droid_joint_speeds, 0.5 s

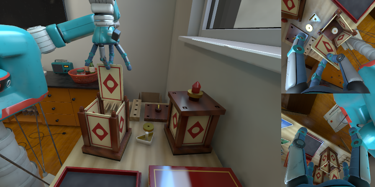R joints 109 40 -54 124 122 -98 18, 245 -66 342, 0 0 -100, -9 100 0, 126, tips 0 -73 123, 72 0 123, 0 72 123, -72 0 123. L joints 98 65 -67 108 -71 100 -17, 423 224 308, 0 2 -100, 12 -99 -2, 0, tips 0 4 122, 76 0 122, 0 -6 122, -84 0 119. Torso joints 378. Base. Camera 685 -179 427, -30 85 -43, 94 34 2

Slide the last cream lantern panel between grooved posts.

[0.00, 0.00, 0.00, 0.00, 0.00, 0.00, 0.00, 0.00, 0.000, 0.000, 0.000, 0.000, 0.000, 0.000, 0.000, 0.000, 0.000, 0.000, 0.000, 0.000, -0.22, -0.01, -0.07, 0.14, -0.19, -0.20, 0.04, 1.00, 0.000, 0.000, 0.000, 0.000, 0.000, 0.000, 0.000, 0.000, 0.000, 0.000, 0.000, 0.000, 0.000, 0.000, 0.000, 0.000]
